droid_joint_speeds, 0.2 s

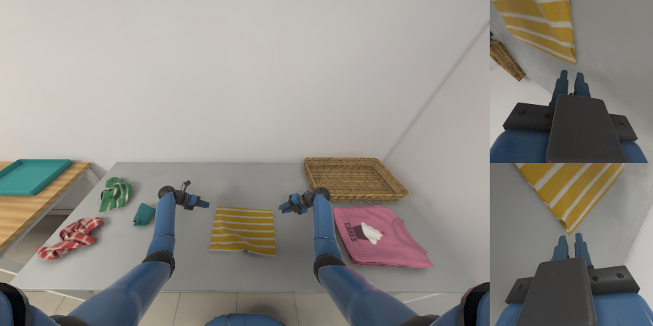R joints 15 25 67 42 -93 -165, 601 -205 876, 15 65 -75, 42 64 64, 16. L joints 16 27 64 42 -88 149, 627 216 878, 23 -63 -74, 33 77 -55, 16. Torso joints 717. Base. Head 0 42. Camera 114 0 1650, 74 0 -67, 0 -100 0

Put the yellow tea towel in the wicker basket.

[0.02, 0.06, -0.14, 0.01, 0.03, -0.06, 0.83, -0.03, 0.03, -0.07, -0.02, 0.04, 0.01, 0.83, 0.000, 0.040, -0.056, 0.12, 0.00, 0.00]
